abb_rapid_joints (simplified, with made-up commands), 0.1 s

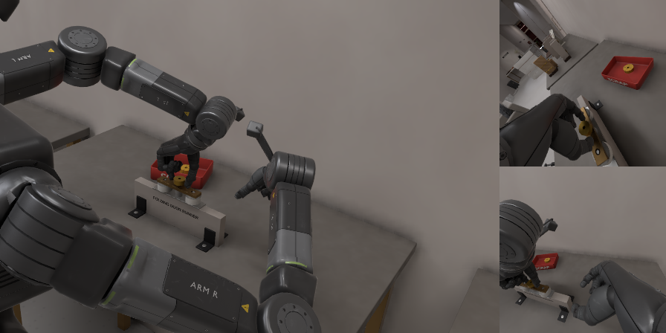R joints 53 39 -45 99 -107 58 -135, 525 -76 191, -15 65 -74, 98 21 0, 21, tips 15 22 125, 15 72 126, 6 44 74, -10 40 66, -21 39 60. L joints 97 9 -112 71 -91 107 -22, 506 121 130, 0 0 -100, 16 -99 0, 19, tips 15 -23 124, 15 -71 125, 6 -43 74, -10 -40 66, -21 -39 60. Torso joints 339. Base. Camera -230 -751 787, 66 59 -47, 70 -70 10
T_ROB_R: MoveAbsJ [53.1,39.2,-45.5,99.0,-107.0,57.8,-135.3], v10, fine, tool0;
T_ROB_R: g_MoveTo 20.6;
T_ROB_R: Set_thumb [15.2,22.1,124.6];
T_ROB_R: Set_index [15.4,71.7,125.8];
T_ROB_R: Set_middle [6.5,43.8,74.1];
T_ROB_R: Set_ring [-9.6,40.0,65.8];
T_ROB_R: Set_little [-21.0,39.1,59.6];
T_ROB_L: MoveAbsJ [97.3,9.0,-111.5,71.3,-90.5,107.4,-21.8], v10, fine, tool0;
T_ROB_L: g_MoveTo 19.1;
T_ROB_L: Set_thumb [15.0,-22.6,123.8];
T_ROB_L: Set_index [15.5,-70.6,125.0];
T_ROB_L: Set_middle [5.9,-42.9,73.8];
T_ROB_L: Set_ring [-9.6,-40.0,66.0];
T_ROB_L: Set_little [-21.2,-38.9,59.5];
Set_torso [339.3];
Set_base [0.0,0.0,0.0];

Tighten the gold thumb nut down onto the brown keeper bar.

T_ROB_R: MoveAbsJ [53.1,39.2,-45.5,99.0,-107.0,57.9,-135.3], v10, fine, tool0;
T_ROB_R: g_MoveTo 20.7;
T_ROB_R: Set_thumb [15.3,21.9,124.6];
T_ROB_R: Set_index [15.4,71.8,125.8];
T_ROB_R: Set_middle [6.4,43.7,73.5];
T_ROB_R: Set_ring [-9.7,40.2,65.8];
T_ROB_R: Set_little [-21.6,39.1,59.1];
T_ROB_L: MoveAbsJ [95.9,5.5,-112.1,58.5,-80.1,111.1,-9.9], v600, fine, tool0;
T_ROB_L: g_MoveTo 14.3;
T_ROB_L: Set_thumb [15.0,-26.5,123.8];
T_ROB_L: Set_index [15.5,-67.6,125.0];
T_ROB_L: Set_middle [5.8,-43.1,73.5];
T_ROB_L: Set_ring [-9.7,-40.0,65.2];
T_ROB_L: Set_little [-21.0,-38.8,59.4];
Set_base [-0.1,0.0,0.0];
